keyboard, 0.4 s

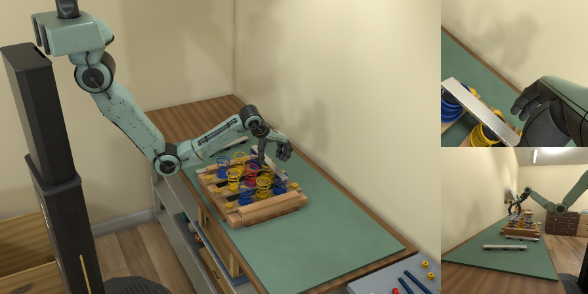R 196 932 1430, -1 100 3, 86 -1 51, 62, tips 19 16 149, 27 97 150, 5 97 150, -17 98 145. Camera 1112, 0 52 85, 100 1 0

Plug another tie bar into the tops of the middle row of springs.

> a38 r12 w37 k2 q16 l1 z16 thumb 0 -4 0 index 0 4 0 middle 0 4 0 ring 0 4 0
